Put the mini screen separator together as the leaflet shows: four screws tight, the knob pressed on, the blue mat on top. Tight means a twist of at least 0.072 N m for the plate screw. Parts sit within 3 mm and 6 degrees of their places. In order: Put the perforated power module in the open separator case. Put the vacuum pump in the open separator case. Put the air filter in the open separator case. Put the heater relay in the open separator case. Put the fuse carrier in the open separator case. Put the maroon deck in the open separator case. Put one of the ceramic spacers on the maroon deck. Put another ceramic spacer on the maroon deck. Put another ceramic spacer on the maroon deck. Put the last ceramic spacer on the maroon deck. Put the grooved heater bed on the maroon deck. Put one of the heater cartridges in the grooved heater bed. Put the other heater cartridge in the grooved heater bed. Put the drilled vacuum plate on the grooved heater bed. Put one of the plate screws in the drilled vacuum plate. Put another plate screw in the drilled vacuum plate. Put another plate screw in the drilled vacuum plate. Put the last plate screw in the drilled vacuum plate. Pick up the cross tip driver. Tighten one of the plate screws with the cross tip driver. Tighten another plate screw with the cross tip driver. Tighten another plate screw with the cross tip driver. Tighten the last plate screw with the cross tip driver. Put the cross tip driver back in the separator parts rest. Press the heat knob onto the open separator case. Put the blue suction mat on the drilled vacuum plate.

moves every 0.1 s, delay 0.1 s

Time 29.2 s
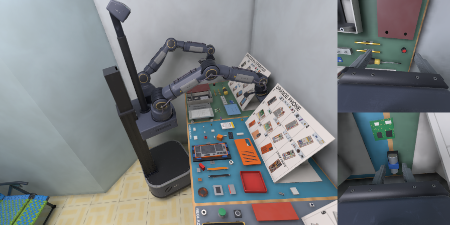C534 R625681473524597499506500600042e539593470 L565660590500600500506500600110e489579594

R501507500
hold
hold
hold
hold
R498499501500500500460
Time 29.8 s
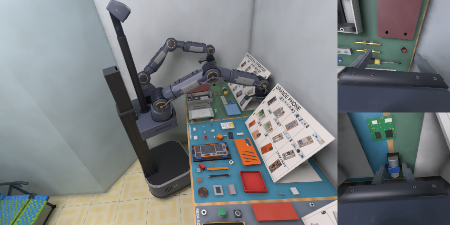C534 R625684473524597499506500600042e539595470 L565660590500600500506500600110e489579594

R498499501500500500460
R499499501500500500460
hold
R499499500500500500472
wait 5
R497492500
